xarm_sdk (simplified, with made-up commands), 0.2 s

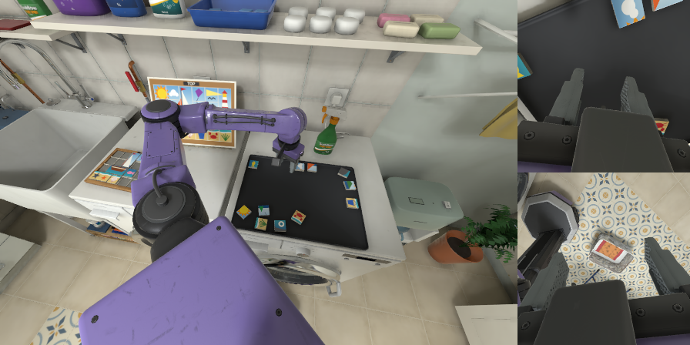R 258 -561 464, 0 0 -100, 0 -100 0, 94. L 458 326 88, 13 3 -99, 18 -98 0, 47. Base. Head 50 52. Camera 98 58 608, 39 47 -79, 77 -64 0
right.set_servo_cartesian([257.8, -561.1, 463.9, 179.9, 0.0, 0.0])
right.set_gripper_position(850)
left.set_servo_cartesian([457.5, 326.4, 87.7, -179.8, -7.6, 10.5])
left.set_gripper_position(429)
base.move(0.0, 0.0, 0.0)
head.move(50.2, 52.5)

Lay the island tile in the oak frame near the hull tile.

right.set_servo_cartesian([257.8, -561.2, 463.8, 180.0, 0.0, 0.0])
left.set_servo_cartesian([521.2, 254.9, 82.8, -180.0, -13.0, -8.5])
base.move(0.0, -0.1, 0.0)
head.move(50.1, 52.4)
